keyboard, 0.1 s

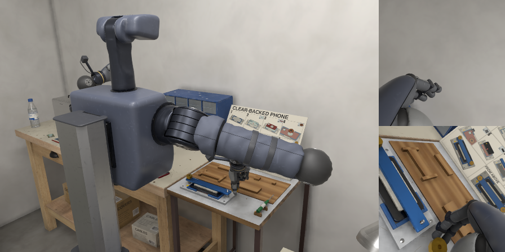R 155 627 1075, 0 100 0, 19 0 98, 20, tips 15 27 124, 24 61 126, 6 63 125, -10 42 56, -22 42 51. L -292 175 1466, 97 -17 15, 17 14 -98, 96, tips 15 12 123, 21 -106 124, 4 -106 125, -13 -107 122, -28 -104 102. Base. Camera 701, -1 32 95, 100 4 0

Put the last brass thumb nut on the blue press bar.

R> a7 f2 w12 e1 x15
